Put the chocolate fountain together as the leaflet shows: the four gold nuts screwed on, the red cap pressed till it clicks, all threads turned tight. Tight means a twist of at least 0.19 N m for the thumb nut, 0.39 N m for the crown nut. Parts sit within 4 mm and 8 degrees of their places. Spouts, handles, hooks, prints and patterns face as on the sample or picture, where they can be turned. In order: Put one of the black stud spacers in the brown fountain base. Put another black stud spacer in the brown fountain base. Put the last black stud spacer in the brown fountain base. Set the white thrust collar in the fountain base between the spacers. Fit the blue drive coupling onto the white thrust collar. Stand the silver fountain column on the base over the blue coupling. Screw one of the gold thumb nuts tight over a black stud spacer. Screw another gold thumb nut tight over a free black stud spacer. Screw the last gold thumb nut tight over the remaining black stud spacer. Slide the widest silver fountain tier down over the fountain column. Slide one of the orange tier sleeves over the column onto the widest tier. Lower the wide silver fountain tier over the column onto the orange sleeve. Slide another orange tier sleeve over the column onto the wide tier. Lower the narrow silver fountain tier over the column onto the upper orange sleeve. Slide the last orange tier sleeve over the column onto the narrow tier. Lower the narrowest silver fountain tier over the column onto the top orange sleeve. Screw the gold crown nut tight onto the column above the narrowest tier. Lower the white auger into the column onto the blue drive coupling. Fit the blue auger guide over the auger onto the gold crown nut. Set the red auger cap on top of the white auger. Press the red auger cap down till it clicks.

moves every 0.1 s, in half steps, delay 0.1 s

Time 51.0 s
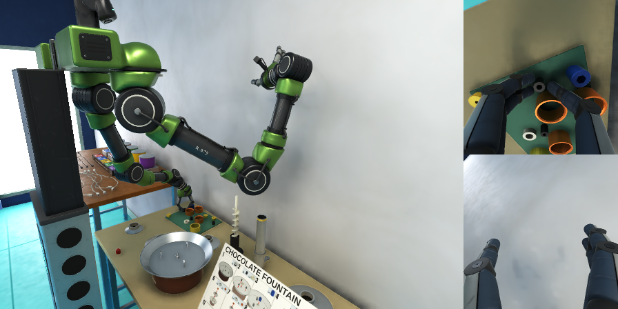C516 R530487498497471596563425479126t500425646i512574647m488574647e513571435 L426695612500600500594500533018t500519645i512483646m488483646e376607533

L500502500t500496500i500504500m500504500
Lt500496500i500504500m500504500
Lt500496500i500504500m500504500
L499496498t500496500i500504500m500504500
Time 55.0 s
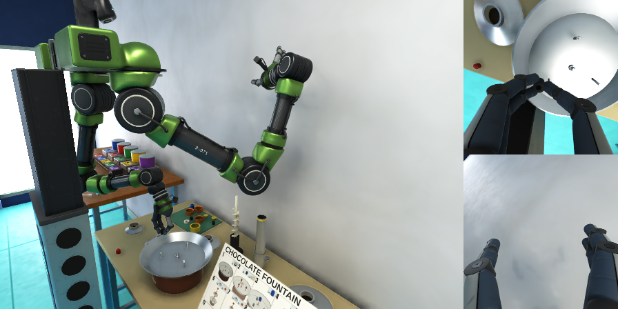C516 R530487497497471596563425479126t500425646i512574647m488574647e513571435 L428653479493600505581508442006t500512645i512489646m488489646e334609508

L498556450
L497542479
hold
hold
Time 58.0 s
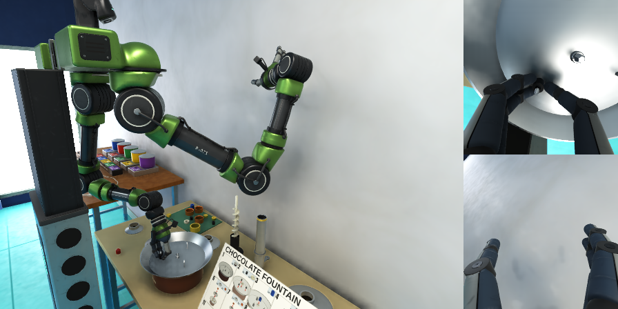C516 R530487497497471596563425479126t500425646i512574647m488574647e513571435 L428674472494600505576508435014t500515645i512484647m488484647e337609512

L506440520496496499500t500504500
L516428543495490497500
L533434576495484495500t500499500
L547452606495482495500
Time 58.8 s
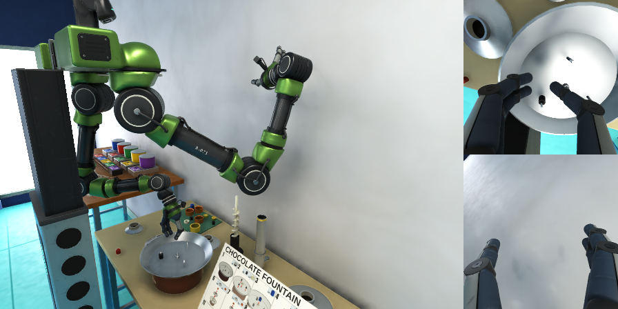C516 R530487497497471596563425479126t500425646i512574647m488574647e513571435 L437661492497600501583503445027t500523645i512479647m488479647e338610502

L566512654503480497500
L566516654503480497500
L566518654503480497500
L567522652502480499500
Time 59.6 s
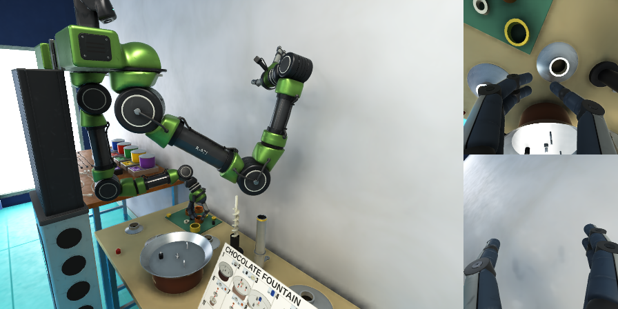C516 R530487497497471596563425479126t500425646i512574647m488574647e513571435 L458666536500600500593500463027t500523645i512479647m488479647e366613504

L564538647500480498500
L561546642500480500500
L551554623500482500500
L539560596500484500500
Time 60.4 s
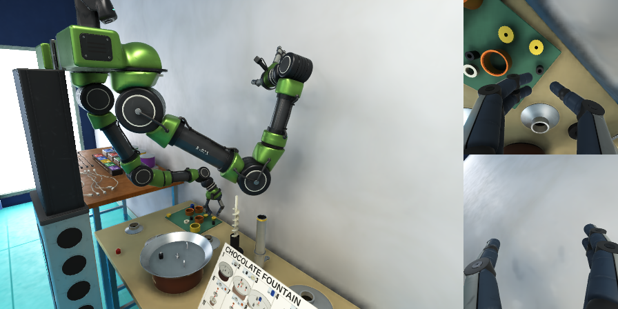C516 R530487498497471596563425479126t500425646i512574647m488574647e513571435 L475682574500600500598500481027t500523645i512479647m488479647e392605525

hold
hold
L498500500
hold
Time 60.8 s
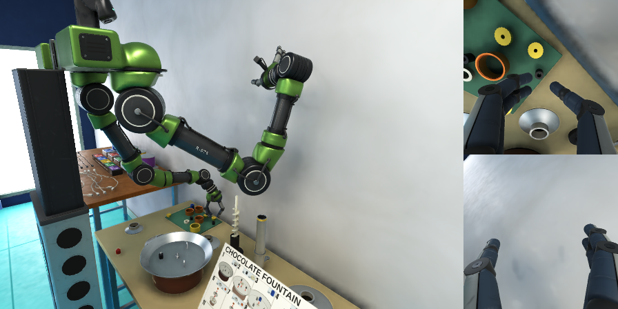C516 R530487497497471596563425479126t500425646i512574647m488574647e513571434 L475684575500600500598500481027t500523645i512479647m488479647e392605526

L498502500t500496500i500504500m500504500
L498510500t500498499i500502499m500502499
L498524501t500494499i500505499m500505499
L498540501t500499500i500501500m500501500
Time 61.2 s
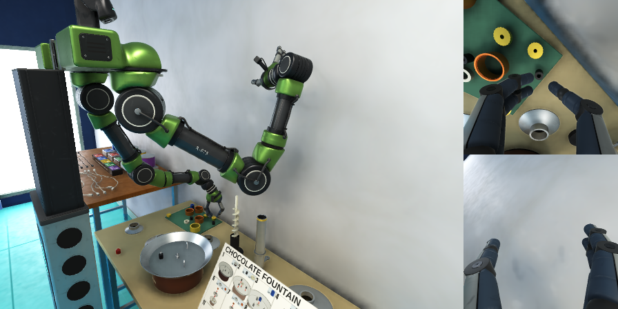C516 R530487497497471596563425479126t500425646i512574647m488574647e513571435 L475685575500600500598500481022t500520645i512481646m488481646e392605526

L498550501t500496500i500503500m500503500
L496548499t500500501i500500501m500500501
L496540499t500498500i500502500m500502500
L498524500t500501500i500499500m500499500
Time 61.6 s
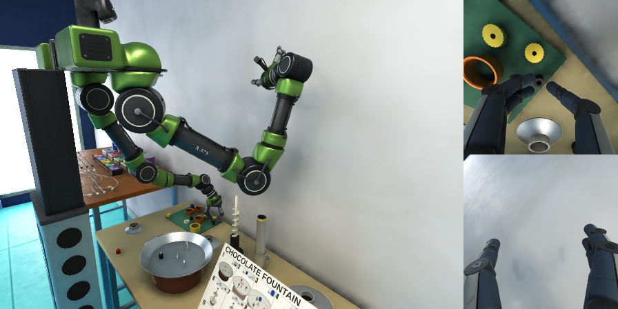C516 R530487497497471596563425479126t500425646i512574647m488574647e513571435 L475692575500600500598500481017t500518645i512483646m488483646e395603528

Lt500501500
L496504499i500499500m500499500
hold
hold
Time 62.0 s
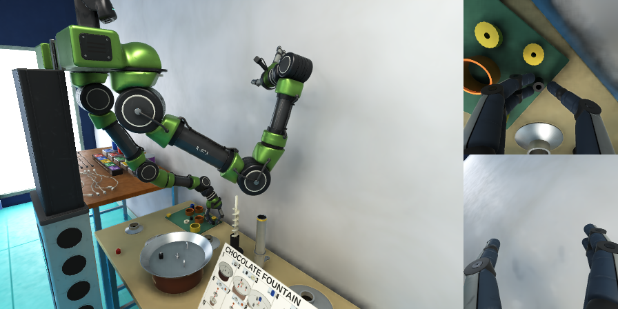C516 R530487497497471596563425479126t500425646i512574647m488574647e513571435 L475695575500600500598500481018t500518645i512483646m488483646e396602529

L498500500t500496500i500504500m500504500
hold
Lt500496500i500504500m500504500
L498500500t500496500i500504500m500504500
Lt500496500i500504500m500504500
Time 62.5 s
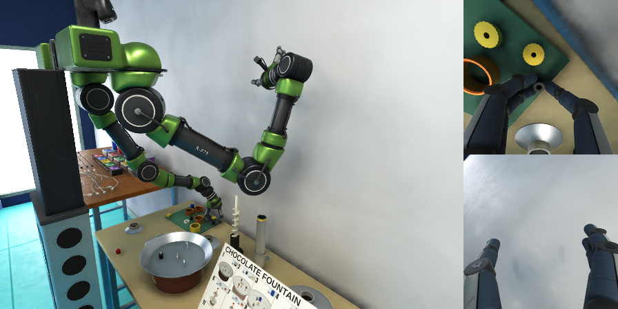C516 R530487497497471596563425479126t500425646i512574647m488574647e513571435 L475696575500600500598500481011t500515645i512486646m488486646e396602529

L498498500t500496500i500504500m500504500
L498488500t500499500i500501500m500501500
L498478500t500496498i500503499m500503499
L498470500t500492496i500506497m500506497
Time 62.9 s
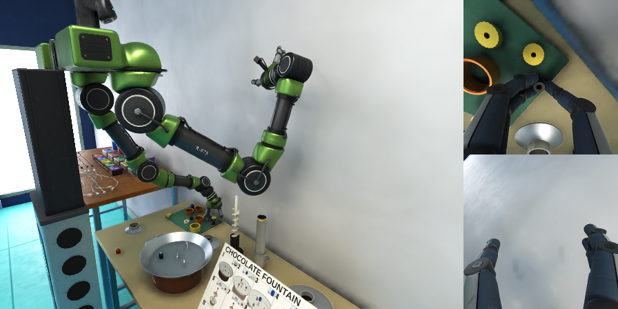C516 R530487497497471596563425479126t500425646i512574647m488574647e513571435 L475695575500600500598500481008t500513646i512488647m488488647e396602529

L496468499t500490496i500507497m500507497
L496474499t500492496
Lt500491496i500507497m500507497
Lt500492497
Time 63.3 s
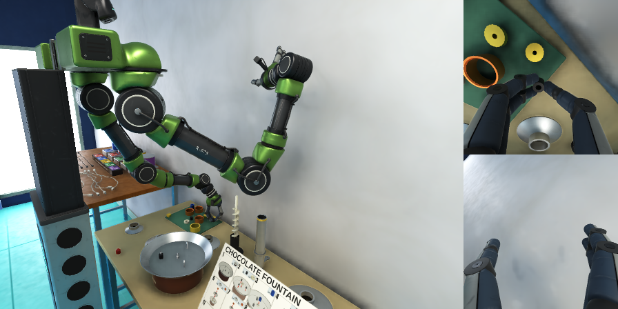C516 R530487497497471596563425479126t500425646i512574647m488574647e513571435 L475691575500600500598500481006t500512645i512488646m488488646e394603528

Li500508497
hold
hold
L497486495
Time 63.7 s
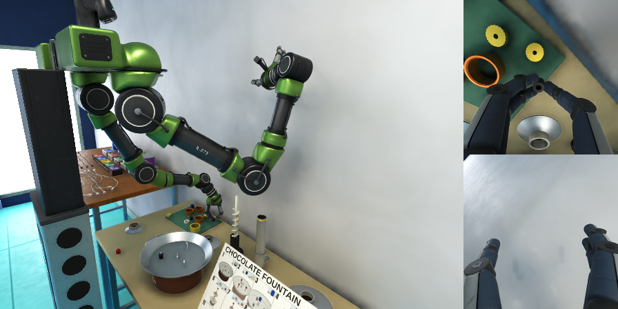C516 R530487497497471596563425479126t500425646i512574647m488574647e513571435 L475690575500600500598500481006t500512645i512489646m488489646e394604528

L496472489502504500500
L493452468501510504500
L489436442502514507500
L483428406502520511500
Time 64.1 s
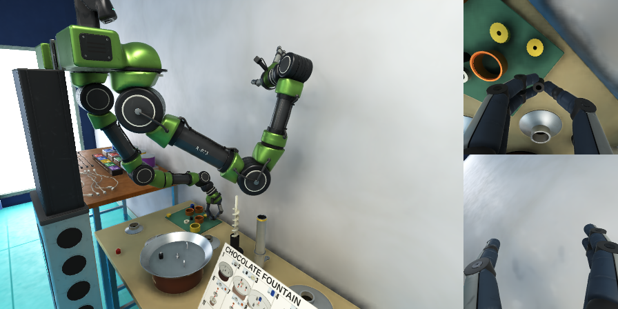C516 R530487497497471596563425479126t500425646i512574647m488574647e513571435 L475686572499600501598501479006t500512645i512489646m488489646e392605526

L478430376501524513500
L475436354501526513500
L475442346501524513500
L474448342501524513500
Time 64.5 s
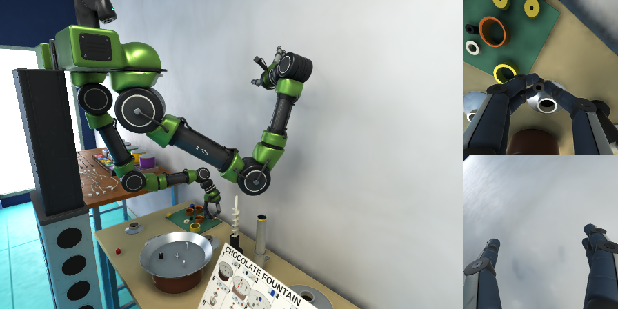C516 R530487497497471596563425479126t500425646i512574647m488574647e513571435 L472677557494600502595507468006t500512645i512489646m488489646e385609516

L473450339501524513500
L473454339499524512500
L471454339500524510500
L471456339500524508500
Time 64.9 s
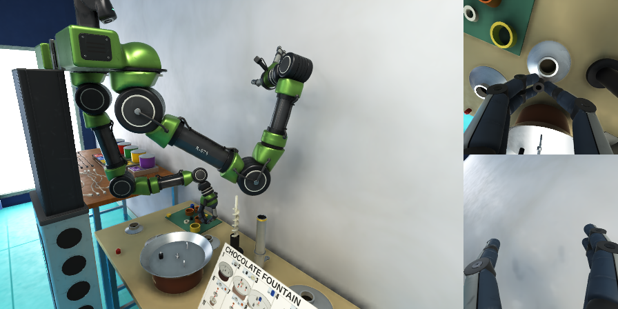C516 R530487497497471596563425479126t500425646i512574647m488574647e513571435 L468668529487599505588514455006t500512645i512489646m488489646e378612508

L469454338499524506500
L469454338497524503500
L466454340496524501500
L466456340497524497500
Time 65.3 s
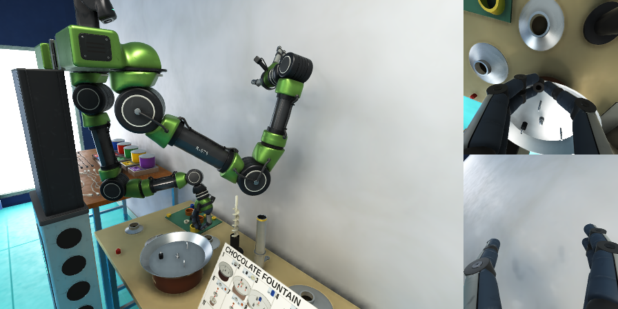C516 R530487497497471596563425479126t500425646i512574647m488574647e513571435 L464661504485599507581517444006t500512645i512489646m488489646e372612503

L464458339495526495500
L462462339494526490500
L462470339493526488500
R496498501 L463494353493528486500
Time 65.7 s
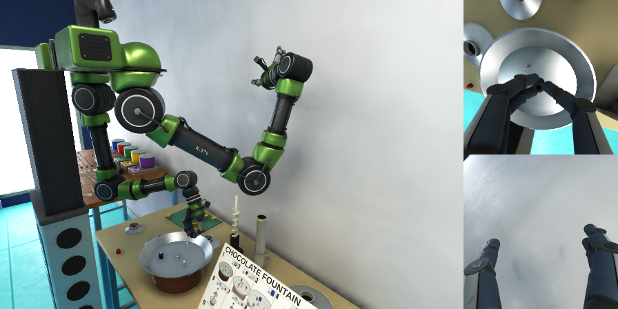C516 R530487497497471596563425479126t500425646i512574647m488574647e513571435 L459654479489599507573513433006t500512645i512489646m488489646e369613501

L469520373493526486500
L477540414494520490500
L487548452
L494538482
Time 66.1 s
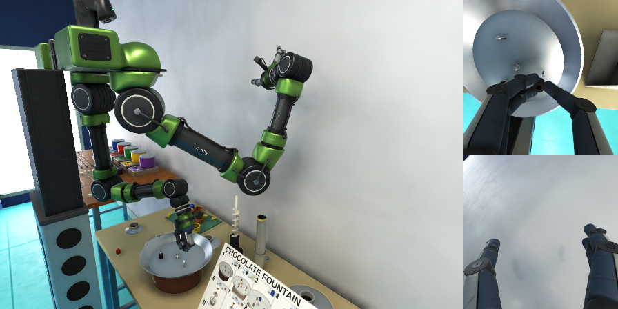C516 R530487497497471596563425479126t500425646i512574647m488574647e513571435 L454657460496600506564507424006t500512645i512489646m488489646e365613501

L497522495499502498500
hold
hold
hold
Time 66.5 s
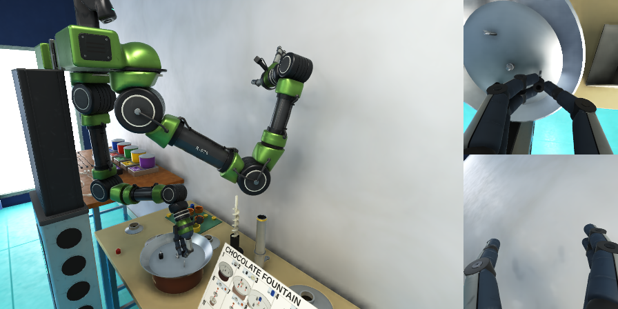C516 R530487498497471596563425479126t500425646i512574647m488574647e513571435 L454661459497600505563506423006t500512645i512489646m488489646e365613501

hold
L498506501
L498514501
L498522501
L498526501
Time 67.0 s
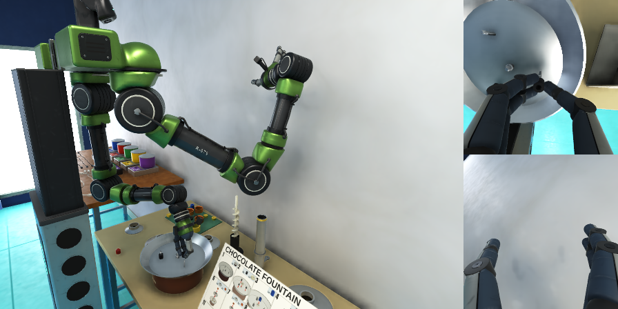C516 R530487497497471596563425479126t500425646i512574647m488574647e513571435 L454662459497600505563506423006t500512645i512489646m488489646e364613501

L498528500
L498528500
L496536499
L496544499
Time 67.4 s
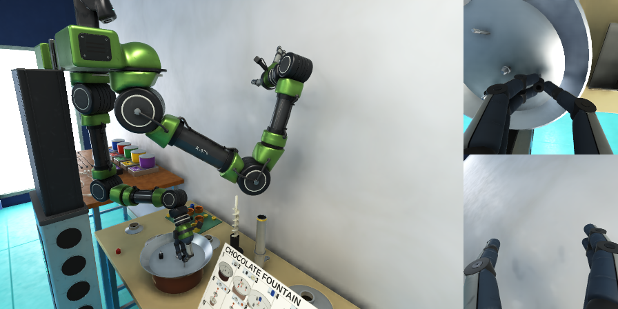C516 R530487497497471596563425479126t500425646i512574647m488574647e513571435 L454667459497600505563506423006t500512645i512489646m488489646e364613501

L496544501
L498538501
L498524501
hold
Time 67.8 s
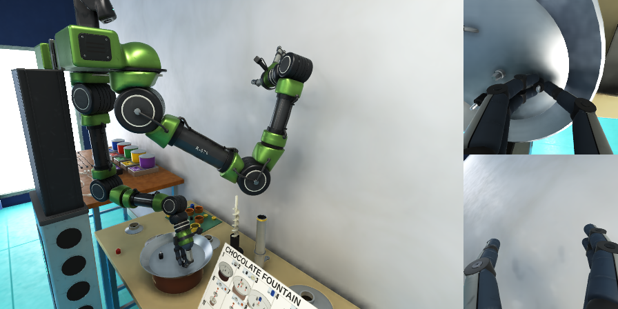C516 R530487497497471596563425479126t500425646i512574647m488574647e513571435 L454673459497600505563506423006t500512645i512489646m488489646e364613501

hold
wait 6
L498502501t500496499i500504499m500504499
Lt500499500i500501500m500501500
Lt500502500i500498500m500498500
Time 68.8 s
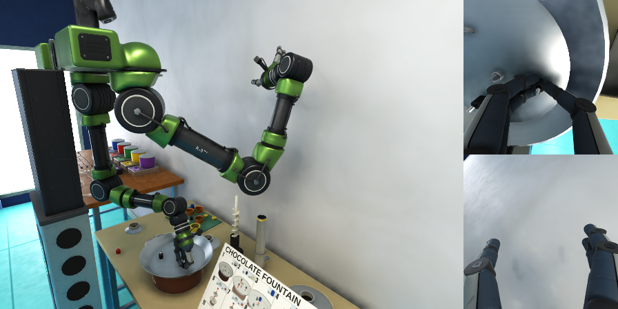C516 R530487497497471596563425479126t500425646i512574647m488574647e513571435 L454674459497600505563506423006t500512645i512489646m488489646e364613501

Lt500503500i500497500m500497500
L498500500t500504500i500496500m500496500
L498494500t500506500i500494500m500494500
L498480500t500507500
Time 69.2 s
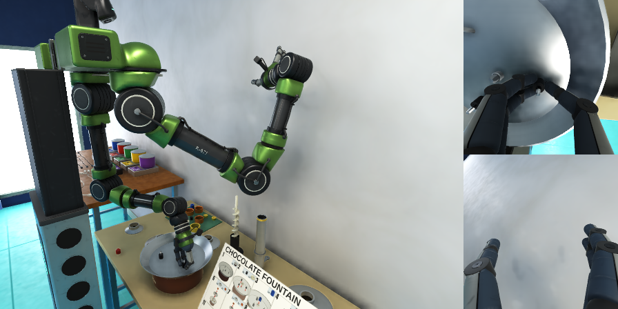C516 R530487497497471596563425479126t500425646i512574647m488574647e513571435 L454674459497600505563506423012t500515645i512485647m488485646e364613501

L497462503t500506500i500496500m500496500
L495438521500504502500t500502500
L492424550497508503500
L491430590497512503500
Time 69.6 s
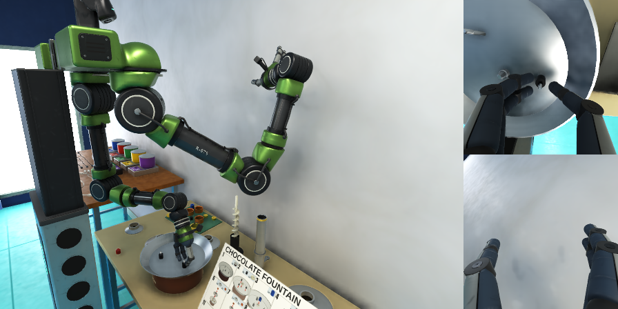C516 R530487497497471596563425479126t500425646i512574647m488574647e513571435 L454670460497600505563506423023t500521645i512481647m488481646e364613501

L488448627499512504500
L484472652499512504500
L484486663499512504500
L483498667499512504500
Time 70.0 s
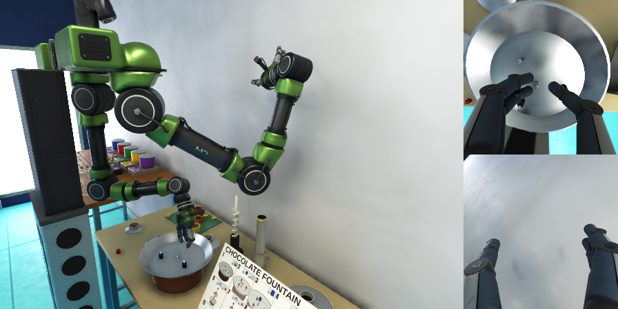C516 R530487498497471596563425479126t500425646i512574647m488574647e513571435 L453660479495600504558506418023t500521645i512481647m488481646e360613502

L483506667501512502500
L482512669502510500500
L480516668500510500500
L480518668500510500500
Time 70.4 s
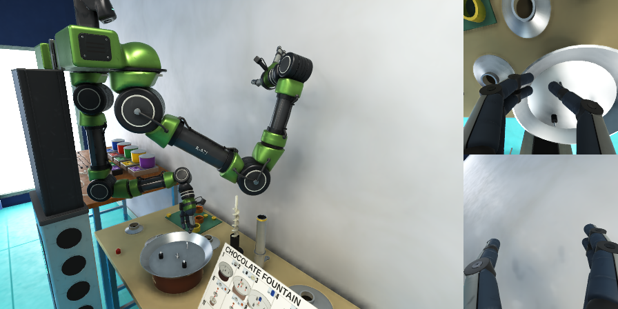C516 R530487497497471596563425479126t500425646i512574647m488574647e513571435 L450661505495600503552506415023t500521645i512481647m488481646e359613501

L480520668500510500500
L480522668500512500500
L478524670500512500500
L478526670500512498500
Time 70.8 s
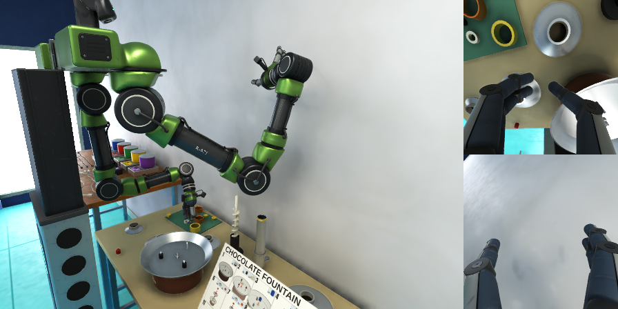C516 R530487497497471596563425479126t500425646i512574647m488574647e513571435 L448664528495600503548505413023t500521645i512481647m488481646e365613503

L478528668500510498500
L477530667500510498500
L477534665499512498500
L475540663499512496500
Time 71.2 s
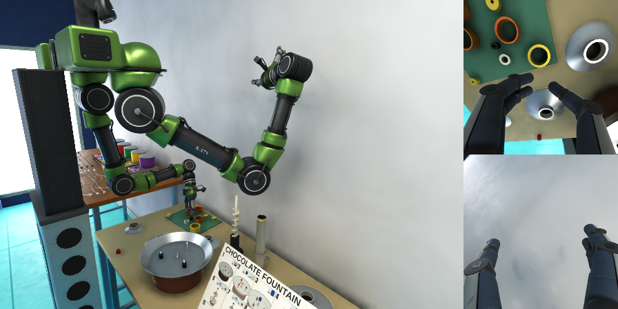C516 R530487497497471596563425479126t500425646i512574647m488574647e513571435 L445669557497600502542503410023t500521645i512481647m488481646e374612512

L477548655499512496500
L479558631499512496500
L482564601499512496500
L487562563
